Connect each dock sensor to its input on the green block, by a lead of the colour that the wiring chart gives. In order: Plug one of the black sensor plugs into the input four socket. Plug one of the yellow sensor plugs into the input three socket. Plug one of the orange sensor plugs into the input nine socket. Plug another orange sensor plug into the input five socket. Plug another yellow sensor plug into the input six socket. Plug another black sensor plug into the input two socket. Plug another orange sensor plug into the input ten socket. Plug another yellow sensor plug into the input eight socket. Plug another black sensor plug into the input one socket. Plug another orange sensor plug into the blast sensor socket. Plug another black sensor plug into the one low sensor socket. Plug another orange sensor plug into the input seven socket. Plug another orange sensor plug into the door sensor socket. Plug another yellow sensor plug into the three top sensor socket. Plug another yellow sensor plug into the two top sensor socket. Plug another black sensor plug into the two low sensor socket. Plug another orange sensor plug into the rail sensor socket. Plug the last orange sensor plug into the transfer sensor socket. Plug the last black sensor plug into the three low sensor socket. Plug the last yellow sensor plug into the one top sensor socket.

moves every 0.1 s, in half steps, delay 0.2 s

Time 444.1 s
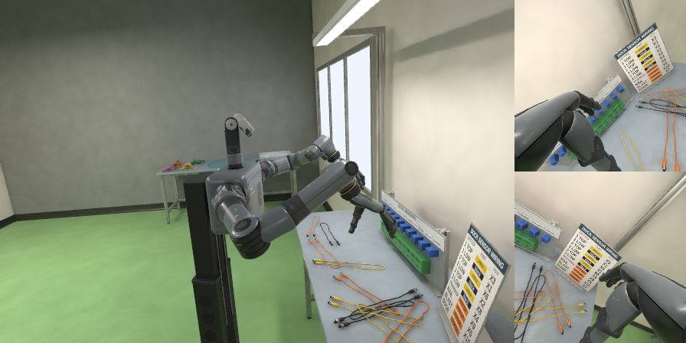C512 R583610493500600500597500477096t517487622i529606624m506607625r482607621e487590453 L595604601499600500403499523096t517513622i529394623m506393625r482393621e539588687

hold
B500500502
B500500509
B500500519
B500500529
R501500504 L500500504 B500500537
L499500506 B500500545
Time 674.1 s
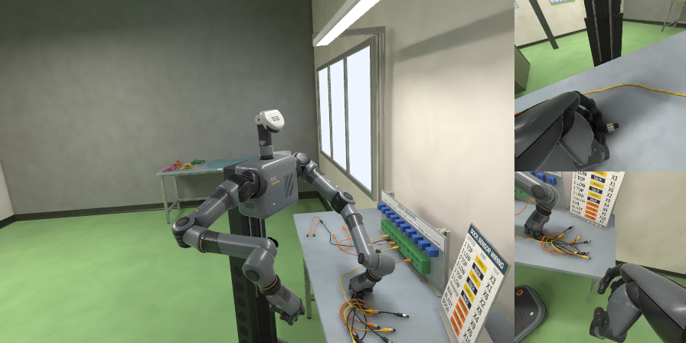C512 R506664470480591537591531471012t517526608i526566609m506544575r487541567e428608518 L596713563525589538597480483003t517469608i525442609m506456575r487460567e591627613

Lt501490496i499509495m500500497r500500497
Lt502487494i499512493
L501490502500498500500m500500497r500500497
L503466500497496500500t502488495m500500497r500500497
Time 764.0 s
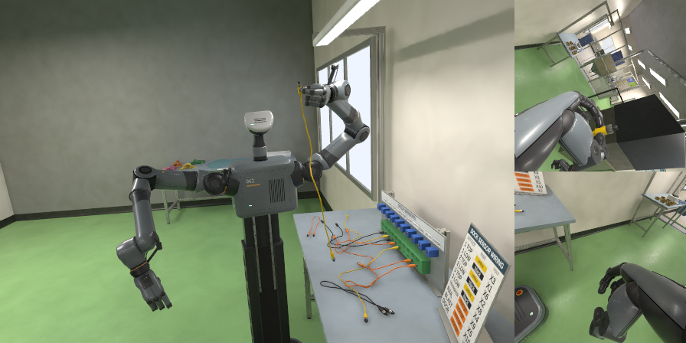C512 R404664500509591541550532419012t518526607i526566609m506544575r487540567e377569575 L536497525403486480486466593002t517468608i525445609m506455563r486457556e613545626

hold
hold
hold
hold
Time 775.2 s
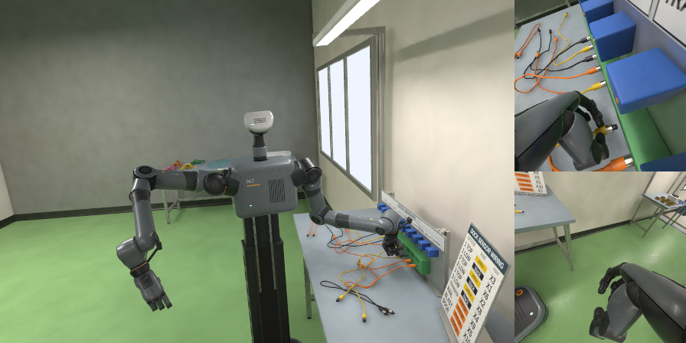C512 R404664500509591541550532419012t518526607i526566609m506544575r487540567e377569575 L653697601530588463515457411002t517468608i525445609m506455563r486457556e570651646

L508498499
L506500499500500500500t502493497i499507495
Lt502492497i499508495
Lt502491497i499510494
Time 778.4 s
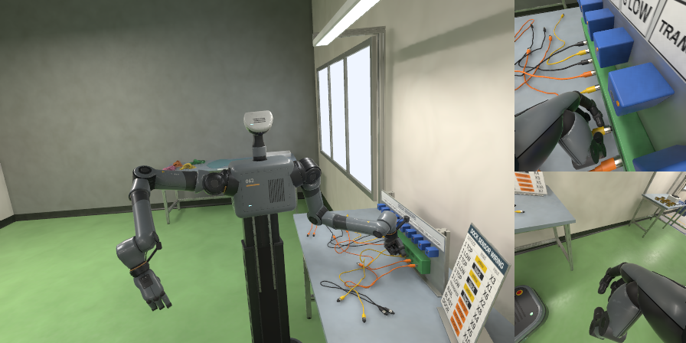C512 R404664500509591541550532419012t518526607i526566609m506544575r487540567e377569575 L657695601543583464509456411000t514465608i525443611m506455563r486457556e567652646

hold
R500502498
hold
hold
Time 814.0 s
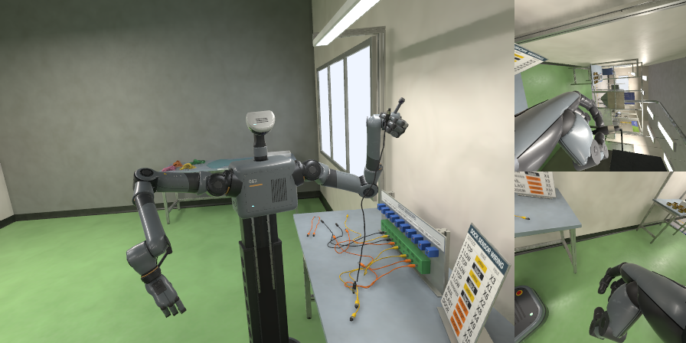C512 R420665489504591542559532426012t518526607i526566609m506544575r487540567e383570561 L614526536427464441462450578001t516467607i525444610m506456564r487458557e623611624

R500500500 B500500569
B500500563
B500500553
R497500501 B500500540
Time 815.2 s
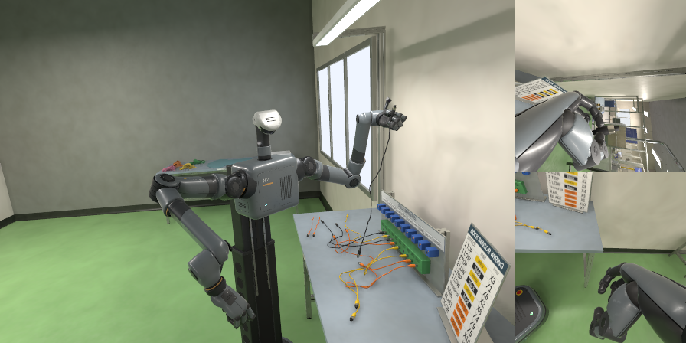C512 R469664471490591541581532450012t518526607i526566609m506544575r487540567e411569527 L637526581451464420438450560001t516467607i525444609m506456564r487458557e615611666

hold
hold
hold
hold
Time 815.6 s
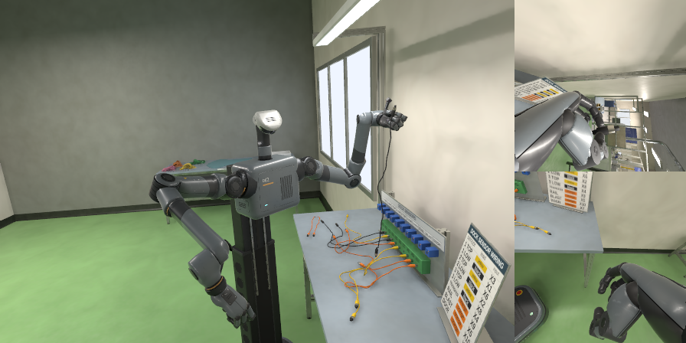C512 R469664472490591541581532450012t518526607i526566609m506544575r487540567e411569527 L637526581451464420438450560001t516467607i525444610m506456564r487458557e615611666

hold
hold
hold
hold
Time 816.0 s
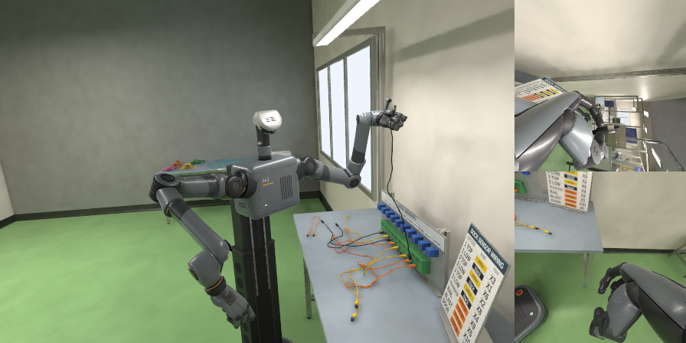C512 R469664471490591541581532450012t518526607i526566609m506544575r487540567e411569527 L637526581451464420438450560001t516467607i525444610m506456564r487458557e615611666

hold
hold
hold
hold
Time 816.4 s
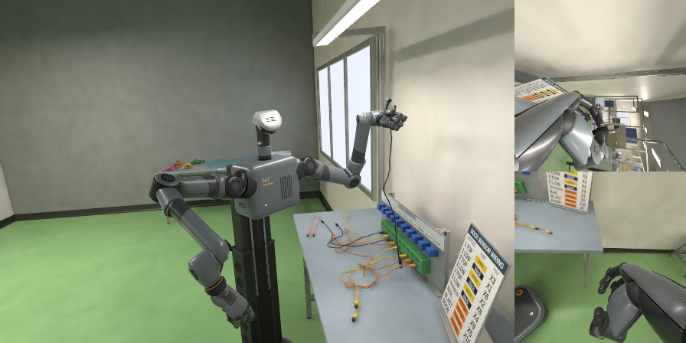C512 R469664471490591541581532450012t518526607i526566609m506544575r487540567e411569527 L637526581451464420438450560001t516467607i525444610m506456564r487458557e615611666

hold
hold
hold
hold
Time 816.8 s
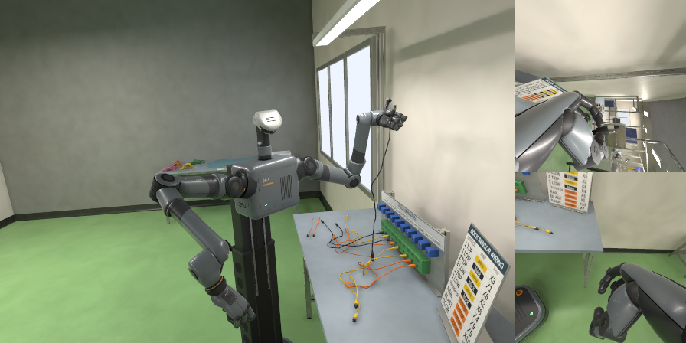C512 R469664471490591541581532450012t518526607i526566609m506544575r487540567e411569527 L637526581451464420438450560001t516467607i525444610m506456564r487458557e615611666

hold
hold
hold
hold
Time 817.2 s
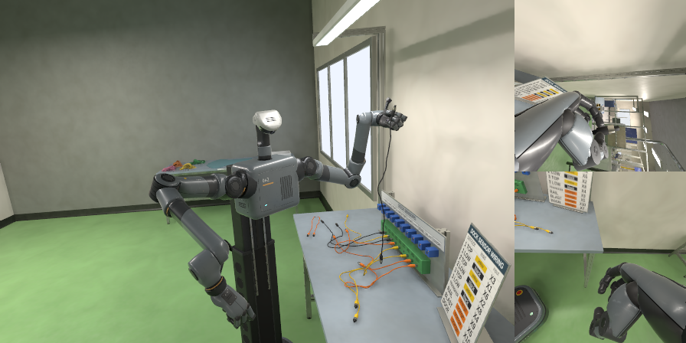C512 R469664471490591541581532450012t518526607i526566609m506544575r487540567e411569527 L637526581451464420438450560001t516467607i525444610m506456564r487458557e615611666

hold
hold
hold
hold
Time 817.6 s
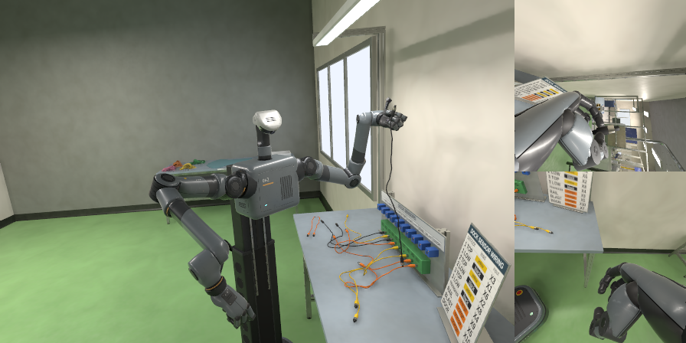C512 R469664471490591541581532450012t518526607i526566609m506544575r487540567e411569527 L637526581451464420438450560001t516467607i525444610m506456564r487458557e615611666

hold
hold
hold
hold
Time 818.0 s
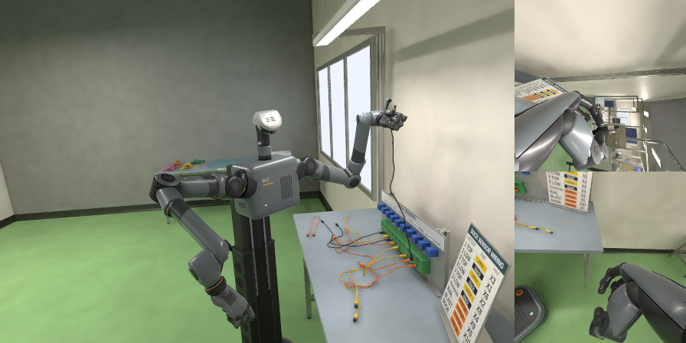C512 R469664471490591541581532450012t518526607i526566609m506544575r487540567e411569527 L637526581451464420438450560001t516467607i525444610m506456564r487458557e615611666

hold
hold
hold
hold
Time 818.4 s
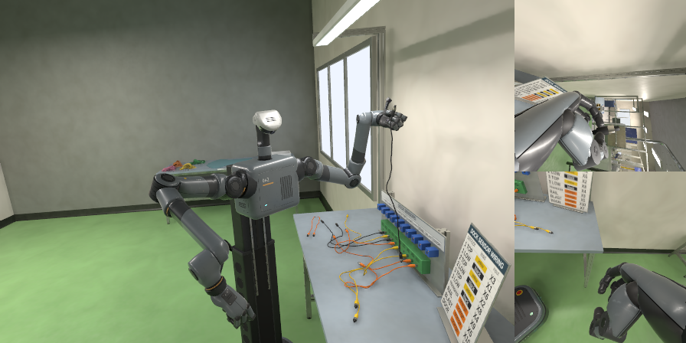C512 R469664471490591541581532450012t518526607i526566609m506544575r487540567e411569527 L637526581451464420438450560001t516467607i525444610m506456564r487458557e615611666

hold
hold
hold
hold
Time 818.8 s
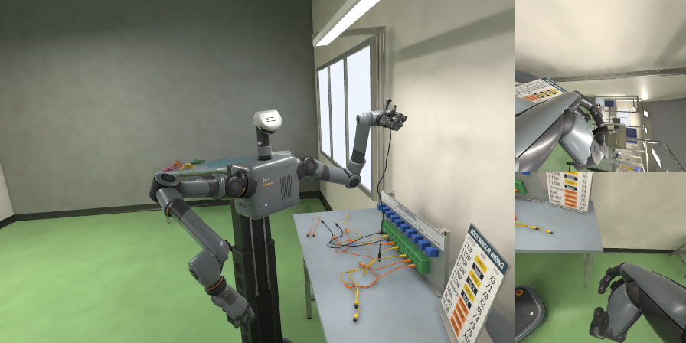C512 R469664471490591541581532450012t518526607i526566609m506544575r487540567e411569527 L637526581451464420438450560001t516467607i525444610m506456564r487458557e615611666

hold
hold
hold
hold
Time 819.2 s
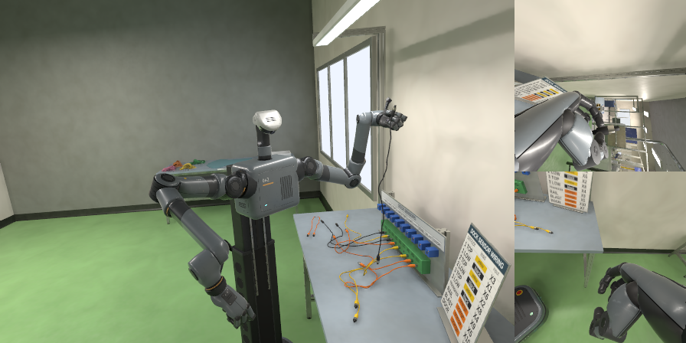C512 R469664471490591541581532450012t518526607i526566609m506544575r487540567e411569527 L637526581451464420438450560001t516467607i525444610m506456564r487458557e615611666

hold
hold
hold
hold
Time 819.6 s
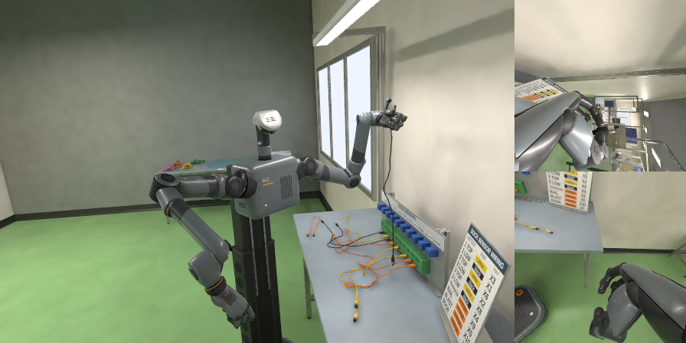C512 R469664471490591541581532450012t518526607i526566609m506544575r487540567e411569527 L637526581451464420438450560001t516467607i525444610m506456564r487458557e615611666

hold
hold
hold
hold
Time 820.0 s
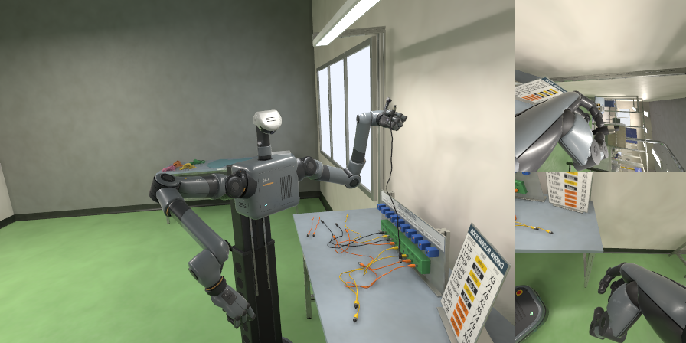C512 R469664471490591541581532450012t518526607i526566609m506544575r487540567e411569527 L637526581451464420438450560001t516467607i525444610m506456564r487458557e615611666

hold
hold
hold
hold
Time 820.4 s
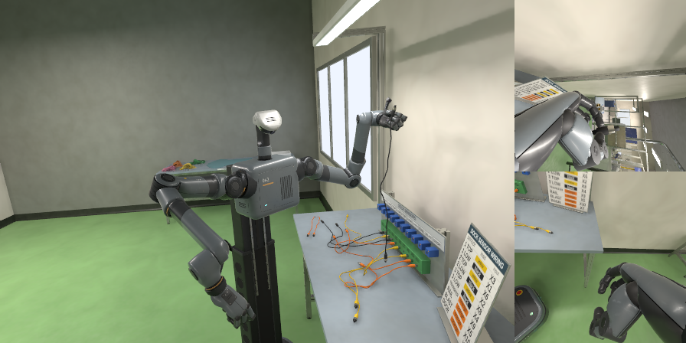C512 R469664471490591541581532450012t518526607i526566609m506544575r487540567e411569527 L637526581451464420438450560001t516467607i525444610m506456564r487458557e615611666

hold
hold
hold
hold
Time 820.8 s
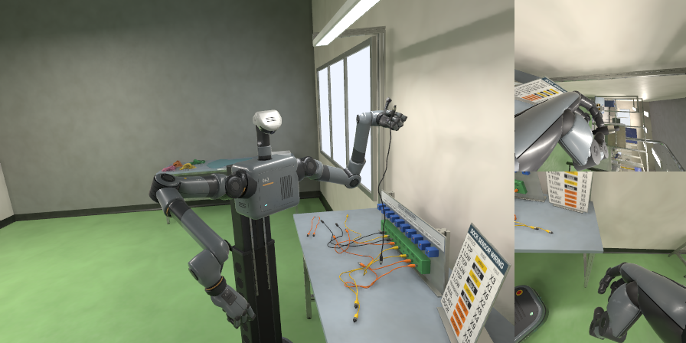C512 R469664471490591541581532450012t518526607i526566609m506544575r487540567e411569527 L637526581451464420438450560001t516467607i525444610m506456564r487458557e615611666

hold
hold
hold
hold
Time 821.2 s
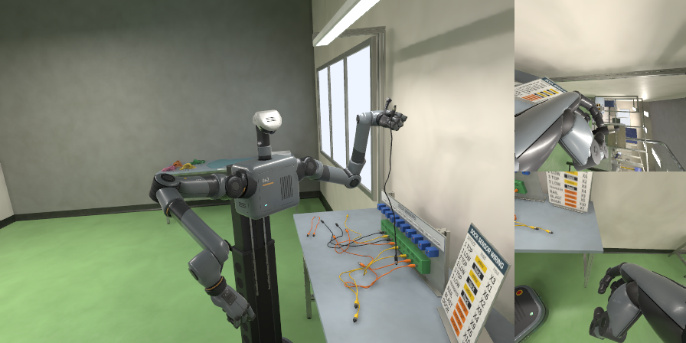C512 R469664471490591541581532450012t518526607i526566609m506544575r487540567e411569527 L637526581451464420438450560001t516467607i525444610m506456564r487458557e615611666

hold
hold
hold
hold
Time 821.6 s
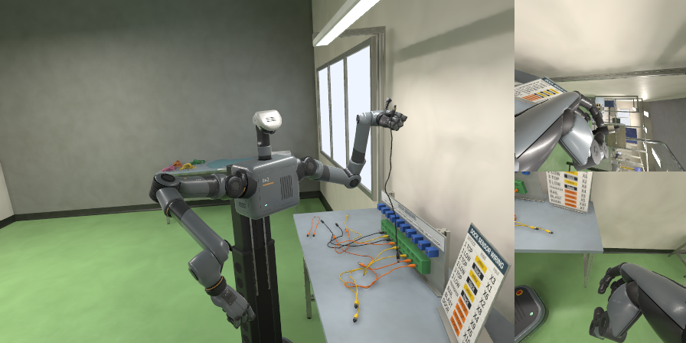C512 R469664471490591541581532450012t518526607i526566609m506544575r487540567e411569527 L637526581451464420438450560001t516467607i525444610m506456564r487458557e615611666

hold
hold
hold
hold
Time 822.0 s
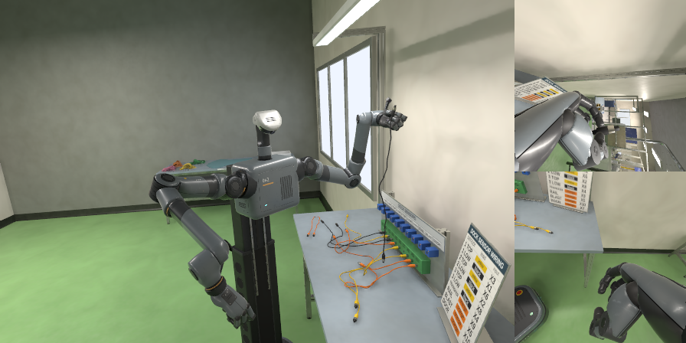C512 R469664471490591541581532450012t518526607i526566609m506544575r487540567e411569527 L637526581451464420438450560001t516467607i525444610m506456564r487458557e615611666

hold
hold
hold
hold
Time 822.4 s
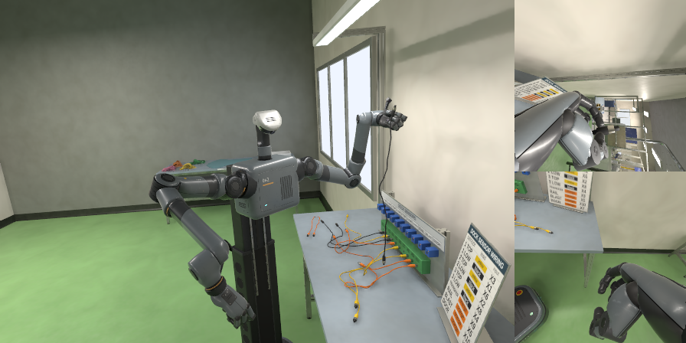C512 R469664471490591541581532450012t518526607i526566609m506544575r487540567e411569527 L637526581451464420438450560001t516467607i525444610m506456564r487458557e615611666

hold
hold
hold
hold
